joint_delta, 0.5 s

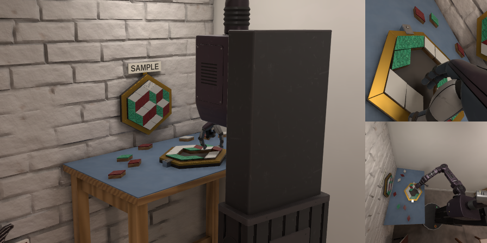R joints 77 66 -105 108 72 -38 6, 449 -231 59, -10 -10 -99, 74 65 -13, 49, tips 12 8 105, 20 69 106, 6 70 106, -8 33 56, -18 33 50. Torso joints 729. Base. Camera -828 720 494, 82 -53 -21, -54 -84 0

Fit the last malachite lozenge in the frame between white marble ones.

R507341516423450490624501t500500500i500500500m500500500r500500500l500500501 B500500500
